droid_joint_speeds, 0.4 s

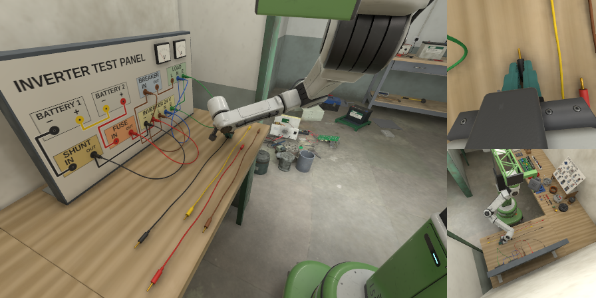R joints 87 60 -122 110 22 -98 129, 683 -310 18, -1 -57 -82, -100 0 1, 10. Torso joints 536. Base. Camera 388 475 518, 31 -76 -57, -91 -41 5

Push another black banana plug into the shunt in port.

[0.06, 0.09, 0.05, 0.27, 0.02, -0.11, -0.10, 1.00, 0.000, 0.000, 0.000, 0.000]
